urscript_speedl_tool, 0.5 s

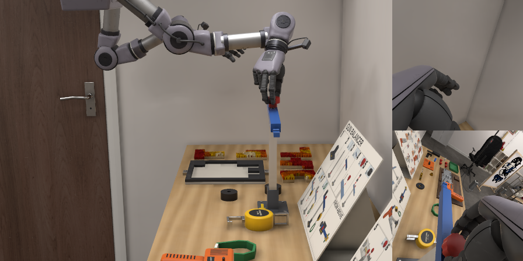R 215 307 1700, 0 100 1, -48 1 -88, 32, tips 15 23 124, 23 70 126, 5 70 125, -12 43 56, -28 40 51. L 149 236 2259, 79 58 -19, -38 22 -90, 96, tips 15 12 123, 26 -105 124, 5 -106 125, -16 -106 122, -40 -102 103. Base. Camera 650, -1 23 97, 100 3 0

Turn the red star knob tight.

speedl(in_tool([0.000, -0.003, 0.001, 0.00, -0.01, -1.03]), a=5) # right
rq_move(163) # right
set_thumb([-0.005, -0.038, 0.009]) # right
set_index([0.002, 0.022, 0.004]) # right
set_middle([0.000, 0.022, 0.006]) # right
set_ring([0.000, 0.000, 0.000]) # right
set_little([0.000, 0.000, 0.000]) # right
speedl(in_tool([0.000, 0.000, 0.000, 0.00, 0.00, 0.00]), a=5) # left
rq_move(0) # left
set_thumb([0.000, 0.000, 0.000]) # left
set_index([0.000, 0.000, 0.000]) # left
set_middle([0.000, 0.000, 0.000]) # left
set_ring([0.000, 0.000, 0.000]) # left
set_little([0.000, 0.000, 0.000]) # left
set_base([0.000, 0.000, 0.000])
